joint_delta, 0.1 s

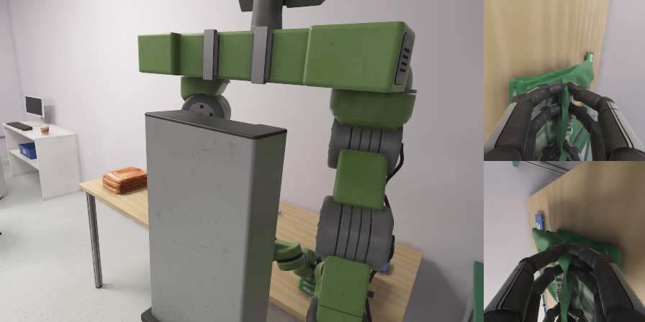R joints -18 -43 16 104 140 33 30, 410 -156 90, 81 0 -59, -59 -1 -81, 0, tips 18 -4 147, 18 10 147, -18 12 145, -18 -6 146. L joints -60 -31 34 79 107 72 59, 410 -24 91, 81 0 -59, 59 0 81, 1, tips 19 8 147, 18 -9 144, -18 -9 144, -18 10 147. Torso joints 842. Base. Camera -467 -334 733, 77 57 -29, 61 -79 6

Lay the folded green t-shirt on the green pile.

R490506478491458476562500t500527483i500463475m500468481r500535476 L483507484487480501533499t499474484i500532481m500531481r500464476 B500500500
